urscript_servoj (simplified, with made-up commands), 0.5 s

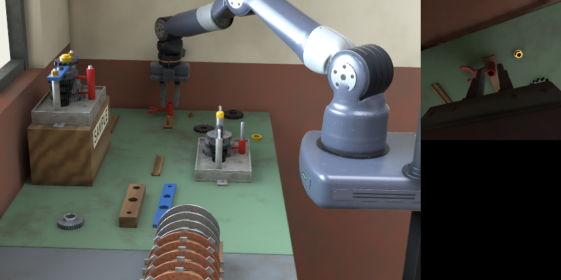R joints 46 75 34 0 71 45, 512 -475 45, 0 -1 -100, -100 2 0, 27. Torso joints 575. Camera 368 1437 669, 1 -93 -36, -100 -2 2
servoj([0.8098, 1.3066, 0.5860, -0.0025, 1.2415, 0.7781])
rq_move(192)
set_torso([0.575])

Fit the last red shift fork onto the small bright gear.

servoj([0.8093, 1.2898, 0.5840, -0.0037, 1.2637, 0.7789])
rq_move(238)
